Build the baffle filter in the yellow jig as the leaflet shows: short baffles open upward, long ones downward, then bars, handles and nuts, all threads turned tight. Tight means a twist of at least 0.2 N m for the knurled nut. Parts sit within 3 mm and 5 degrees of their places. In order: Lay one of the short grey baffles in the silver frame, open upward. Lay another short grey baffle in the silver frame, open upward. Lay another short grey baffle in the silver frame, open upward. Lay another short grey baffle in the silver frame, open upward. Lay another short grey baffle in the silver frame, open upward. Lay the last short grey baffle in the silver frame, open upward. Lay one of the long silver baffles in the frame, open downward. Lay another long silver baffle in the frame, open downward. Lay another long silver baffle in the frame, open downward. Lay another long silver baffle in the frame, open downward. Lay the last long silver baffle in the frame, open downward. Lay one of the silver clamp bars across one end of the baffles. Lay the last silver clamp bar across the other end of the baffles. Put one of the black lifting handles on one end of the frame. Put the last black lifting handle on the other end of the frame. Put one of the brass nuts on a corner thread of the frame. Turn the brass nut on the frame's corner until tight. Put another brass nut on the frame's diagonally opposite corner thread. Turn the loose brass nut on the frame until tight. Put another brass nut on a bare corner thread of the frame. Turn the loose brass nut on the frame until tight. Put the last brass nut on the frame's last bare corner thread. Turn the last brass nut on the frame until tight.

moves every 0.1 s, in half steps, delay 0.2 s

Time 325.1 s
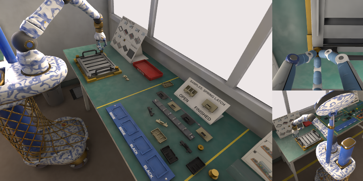C541 R428654558500600500401500485007t500489647i510506646m490506647e394546499

R498510498500596500500
R500508500500620502500
R500508500500624502500i500502501e468504525
R500508500500624502500i500503501e464506528
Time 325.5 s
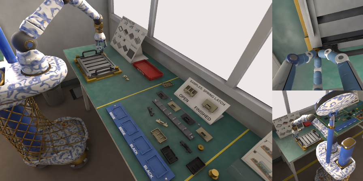C541 R427655558500600500404500527006t500488647i510504646m491506646e392546500

R500508500500626500500i500503502
R500508500500626500500i500504502
R500508498500626502500m498500502
R502508500500626502500
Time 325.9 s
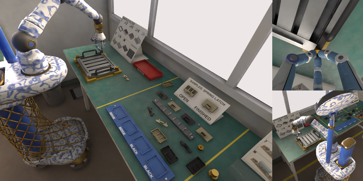C541 R427655558500600501471500596006t500488647i510504646m491506646e384547506

R502510500498624502500i501505502m498499502
R500510500500624500500
R500510498500626500500m496499502e466518526
R500510498500626502500i500505502
